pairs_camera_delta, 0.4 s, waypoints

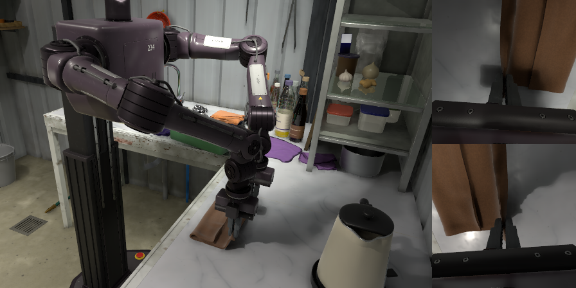R 51 252 961, -6 91 42, 92 21 -32, 5. L 122 183 1118, -6 90 42, -92 -21 32, 4. Camera 676, 5 -91 -42

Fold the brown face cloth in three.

R: position x=-18 y=-20 z=-1 rotation rx=-2.2 ry=+2.2 rz=-5.0 grip=+1 | L: position x=-19 y=-20 z=+0 rotation rx=-2.2 ry=+2.2 rz=-5.0 grip=+1
